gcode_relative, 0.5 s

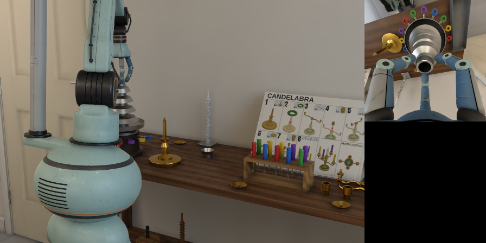R 376 215 313, -1 0 -100, 69 73 -1, 47, tips 0 -31 146, 28 16 146, -28 16 146. Base. Camera -1218 -1047 626, 83 50 -24, 52 -85 0

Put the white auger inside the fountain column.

G91 G1 X59.8 Y-50.4 Z41.4 A0.4 B-0.5 C-8.7 S22.0
M100 (thumb) 0.0 8.1 0.1
M100 (index) -6.5 -3.9 0.2
M100 (middle) 7.9 -4.1 0.1
